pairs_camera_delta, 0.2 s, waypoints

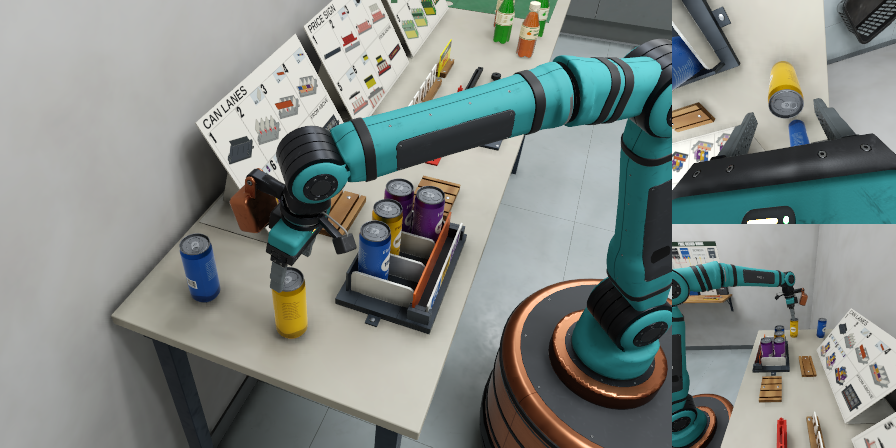R -72 69 965, -18 67 72, -46 59 -66, 80. Camera 861, -1 -74 -67

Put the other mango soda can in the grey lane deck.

position x=+2 y=-1 z=+0 rotation rx=+3.3 ry=-10.8 rz=+0.0
